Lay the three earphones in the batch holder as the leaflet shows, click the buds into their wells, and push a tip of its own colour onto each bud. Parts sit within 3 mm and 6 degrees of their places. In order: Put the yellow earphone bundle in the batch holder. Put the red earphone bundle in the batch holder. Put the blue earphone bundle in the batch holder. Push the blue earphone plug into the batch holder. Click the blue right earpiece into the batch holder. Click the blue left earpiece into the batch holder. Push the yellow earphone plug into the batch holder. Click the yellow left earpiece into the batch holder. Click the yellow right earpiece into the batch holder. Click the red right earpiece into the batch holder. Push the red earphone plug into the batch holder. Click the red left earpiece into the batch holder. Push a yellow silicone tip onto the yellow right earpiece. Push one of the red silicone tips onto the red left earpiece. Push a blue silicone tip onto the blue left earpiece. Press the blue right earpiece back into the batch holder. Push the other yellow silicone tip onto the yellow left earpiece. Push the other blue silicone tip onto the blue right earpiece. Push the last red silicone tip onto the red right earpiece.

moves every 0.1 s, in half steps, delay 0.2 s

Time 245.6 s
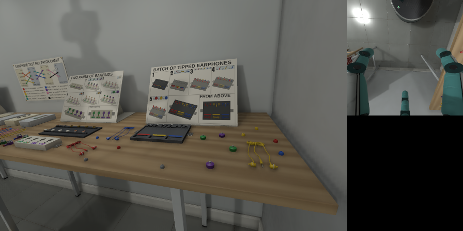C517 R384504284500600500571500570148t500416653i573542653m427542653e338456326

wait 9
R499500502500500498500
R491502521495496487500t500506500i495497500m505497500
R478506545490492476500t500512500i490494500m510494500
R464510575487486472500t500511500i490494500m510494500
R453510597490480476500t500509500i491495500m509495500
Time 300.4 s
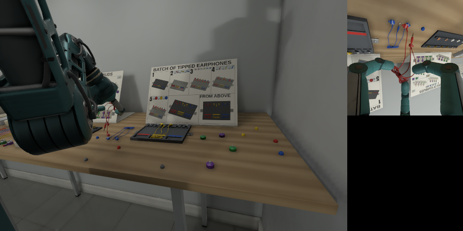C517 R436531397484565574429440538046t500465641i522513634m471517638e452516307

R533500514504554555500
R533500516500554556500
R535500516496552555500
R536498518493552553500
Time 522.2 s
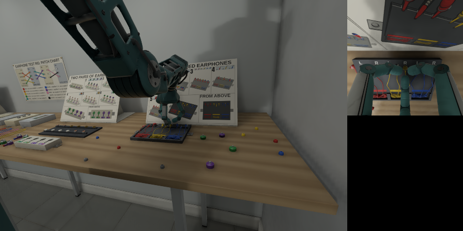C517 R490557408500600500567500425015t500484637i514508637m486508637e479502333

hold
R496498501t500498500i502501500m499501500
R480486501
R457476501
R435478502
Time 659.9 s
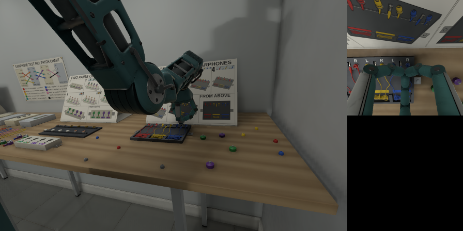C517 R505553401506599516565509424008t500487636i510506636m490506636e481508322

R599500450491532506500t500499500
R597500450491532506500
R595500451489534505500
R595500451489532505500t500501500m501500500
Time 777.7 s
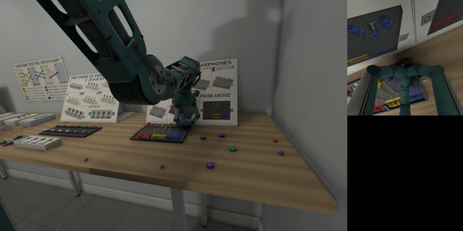C517 R506559403500600501529501404000t500493636i508504637m493504637e482505327

R501506498
R501498498
R501492498
hold
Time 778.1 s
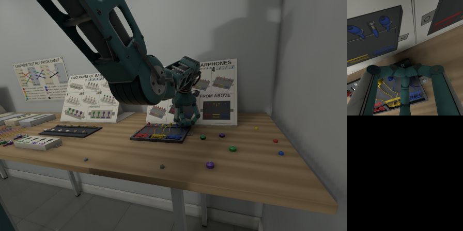C517 R506559403500600500529500404000t500493636i508504637m493504637e482505327

Rt500504497i493496495m506496495
R501496498i492496494m507496494
Rt500505496i492495494m508496494
Rt500506496i491495493m508495493
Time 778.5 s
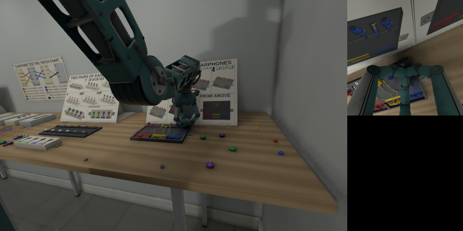C517 R506559403500600500529500404000t500493637i508504637m493504637e482505327

Rt500506495i490494492m509495492
hold
R501500498t500503496i494496494m506497494
R502502500t500496498i501500497m499501497
Rt500492500i506503499m494504499
R502498500t500492501m493504500
R500494500i505503501
R500494500
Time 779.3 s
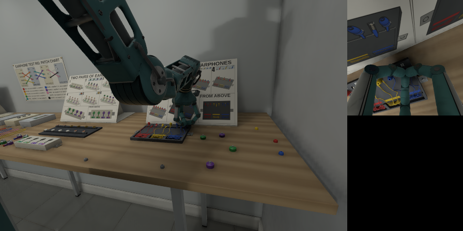C517 R506559402500600500529500404007t500488636i510506636m490506636e482505327

R500492500
R500490500
R500492500
hold
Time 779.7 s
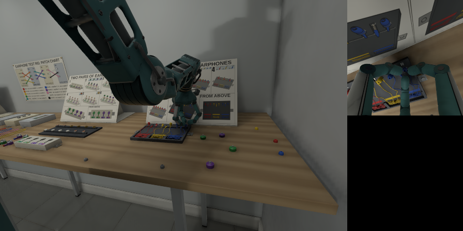C517 R506558402500600500529500404015t500484636i514508636m486508636e482505327

hold
R488486476500492500500t500503500i498499500m502499500
R475476451500482500500t500502499i497499499m503499499
R463482429500468500500t500506496i492496495m508496495
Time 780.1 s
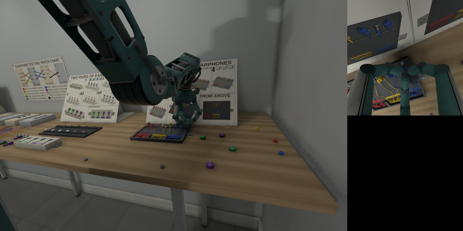C517 R506556401500600500531500405014t500485637i513508636m486508636e481506326

R458492418500458500500t500501499i499499499m501499499
R458498416500456500500t500504498i495497497m505497497
R460498426498460500500t500498503i502501503m498501503
R469500442498470500500t500500501i499499500m501499500
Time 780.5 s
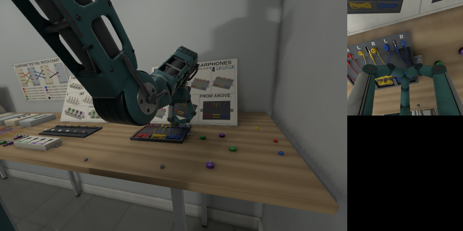C517 R499553387500600501551501414005t500489634i509505634m491505634e478511317

R476500457498482500500t500498502i503502503m497502503
R487500474498492500500
hold
hold
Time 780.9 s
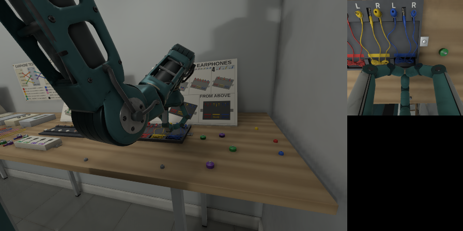C517 R492553376501600501566500425007t500488636i510506636m490506636e473515307

hold
hold
hold
R504520517500508500500
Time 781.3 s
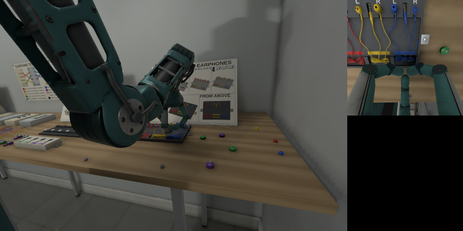C517 R492553376501600500566500425009t500488636i511506637m489506637e473515307

R508538531500514500500
R506544525500512500500
R503536512
R500522502
R500508498500498500500
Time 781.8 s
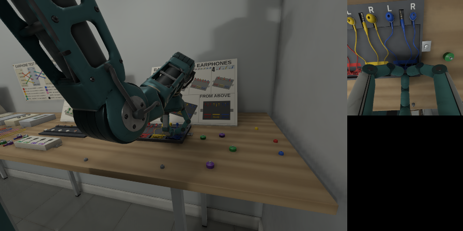C517 R494560380500600500561500421009t500488636i511506637m489506637e474514309

R499504496500494500500
R499504496500490500500
R499504494500488500500t500499501
R500504492498486500500m501500500
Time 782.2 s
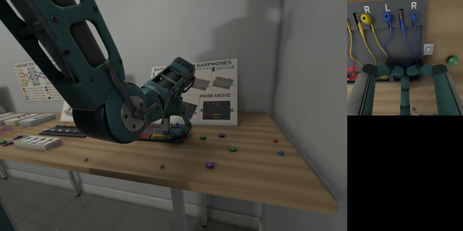C517 R494561380500600501563500422009t500488636i511506637m489507636e474514309

R499504490498486500500
R499504490500486500500
Rt500499502
hold
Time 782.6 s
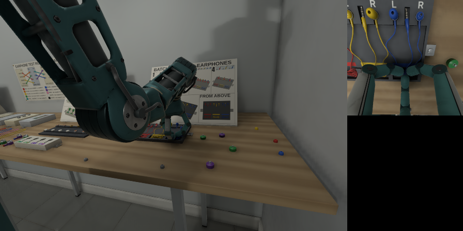C517 R494561380500600500569500428009t500487636i511506637m489507637e474514309

R501504496498502500500
R501504498498506500500
R501502498498506500500
R500498498
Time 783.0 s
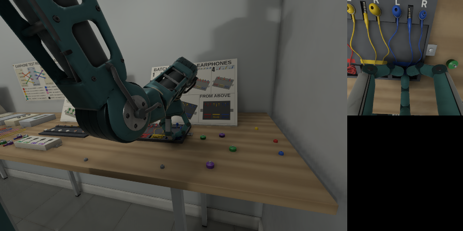C517 R493561379500600501571501430009t500487636i511506637m489507637e474514309

R500490498
R500484498
R500486498
R500494500t500501499
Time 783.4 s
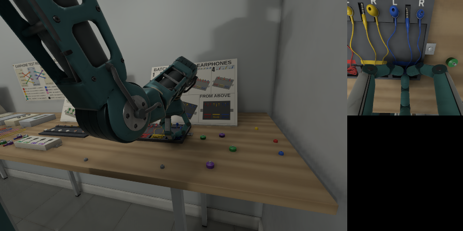C517 R493560379500600500569500428009t500487637i511506637m489506637e474514309

hold
hold
hold
R500482498500502500500
R499466494
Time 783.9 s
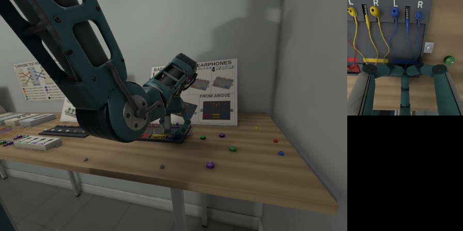C517 R493559379500600500569500428009t500487637i511506637m489506637e474514309

R496468485500504500500
R493484479500506500500
R494494485
hold
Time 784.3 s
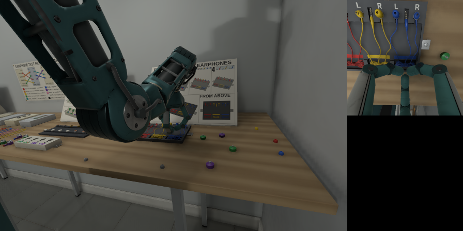C517 R493554377500600500568500427009t500487637i511506637m489506637e474514309

R500500500
hold
hold
hold
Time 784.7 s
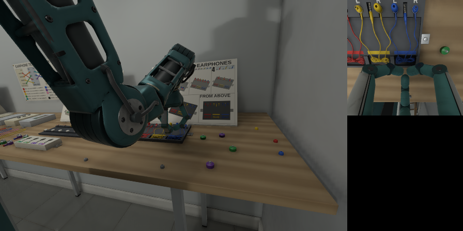C517 R492553375500600500567500426009t500487637i511506637m489506637e473515307

R513502526t500498500i502501500m498501500
R526504551500498500500
R534506568500494500500
R536506569500494500500
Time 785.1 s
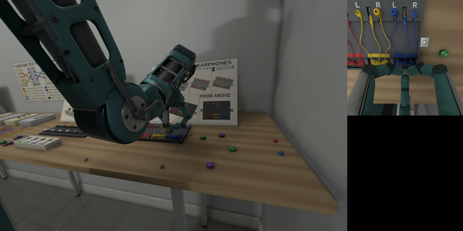C517 R494553379500600500567500426010t500486637i512507637m488507636e474514309

R537504571500494500500
R534504568502494500500
R530508562502494500500
R528514551
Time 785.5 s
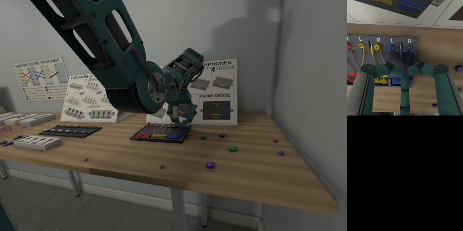C517 R502555393500600499570500429013t500485637i513507637m487507637e482507322

R519522532
R507526513
R500518502
hold
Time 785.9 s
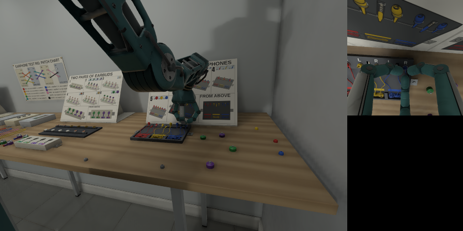C517 R506558402499600500571500430013t500485637i513507637m487507637e487499332

hold
hold
Rt500503500i497498500m503499500
Rt500506500i495497500m504497500
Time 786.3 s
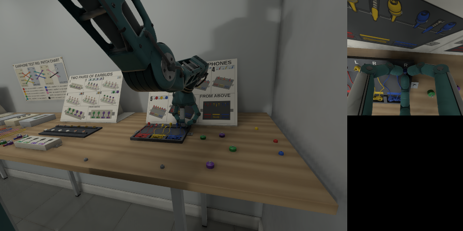C517 R506560402500600500571500430013t500485637i513507637m487507637e487499332

hold
Rt500505500i495497500m505497500
Rt500500499i499500499m505497499
Rt500500499m505497500
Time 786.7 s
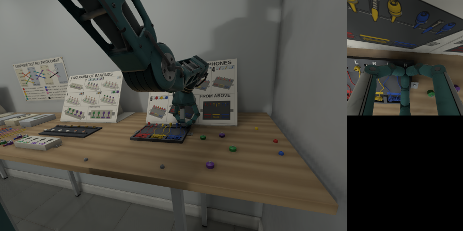C517 R506560402500600500571500430004t500490637i510506637m491505637e487499332

Rt500505497i494496495m505497496
Rm504498496
hold
hold
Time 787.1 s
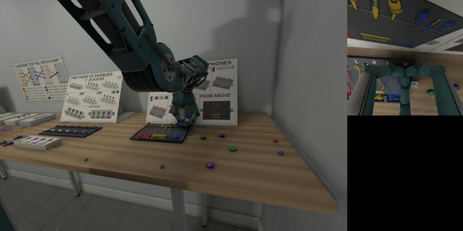C517 R506559402500600500571500430001t500491637i508505636m493504637e487500332

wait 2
R502500500
hold
R502498500
hold
R500498500t500503497i495497497m504497496
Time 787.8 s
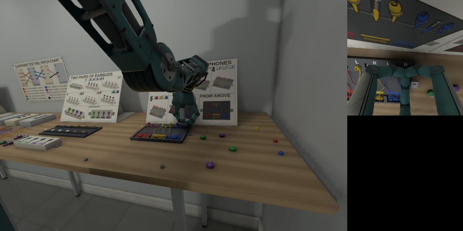C517 R506559402500600500571500430000t500493636i507504636m494504636e487499332

Rt500504497i494497496m505497495
Ri493497496m506497495
Rt500505496i493496495m507496494
hold
Ri491496494m508496493
Rt500506495i491495493m509495492
hold
Rt500507494i490495492m510495491
R500496500i489494491m511494490
R500494500t500508494i488494491
R500492500t500508493i488494490m512494489
Rt500509492i487493489m513493488
hold
